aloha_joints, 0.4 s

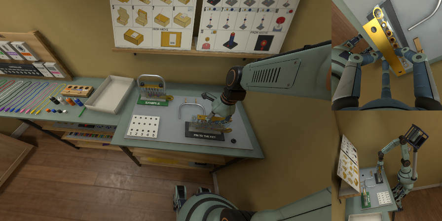R joints -1 0 120 0 50 63, 363 7 198, 2 0 -100, 47 -88 1, 26, tips 0 -19 145, 26 14 147, -14 4 145. Torso joints 274. Base. Camera 46 217 665, 60 6 -80, 10 -100 0
[-0.017, 0.001, 2.102, 0.002, 0.877, 1.093, 0.18, 0.000, -0.019, 0.145, 0.026, 0.014, 0.147, -0.014, 0.004, 0.145, 0.274, 0.000, 0.000, 0.000]

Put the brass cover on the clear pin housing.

[-0.014, 0.011, 2.123, 0.001, 0.853, 1.092, 0.08, 0.000, -0.016, 0.143, 0.010, 0.006, 0.141, -0.003, 0.006, 0.141, 0.274, 0.000, 0.000, 0.000]
